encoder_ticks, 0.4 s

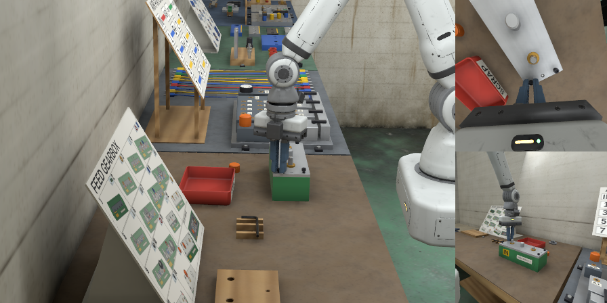R joints -6 19 129 0 31 115, 451 40 81, 0 0 -100, -94 33 0, 9. Torso joints 525. Base. Camera 408 1660 672, 9 -94 -33, -99 -10 1
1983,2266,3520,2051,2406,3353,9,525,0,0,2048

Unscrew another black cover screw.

1982,2267,3518,2043,2405,2729,0,525,0,0,2048
